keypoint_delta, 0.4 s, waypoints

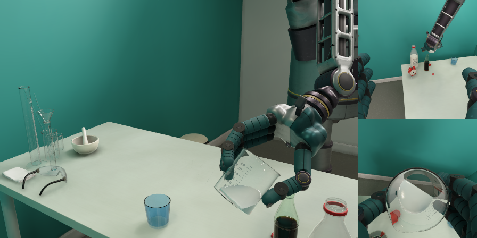R 152 382 719, -71 49 -50, -69 -37 62, 95, tips 0 -63 232, 37 50 234, 0 61 234, -37 52 234. L 793 155 1114, -72 16 -68, -68 2 73, 202, tips 0 120 232, 37 -117 234, 0 -117 234, -37 -117 234. Camera 1484, -1 31 95, 100 2 0

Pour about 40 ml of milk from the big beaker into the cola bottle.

R519515495478480505505485490t500521497i500489498m500490499r500489498 L500500500500500500500500500
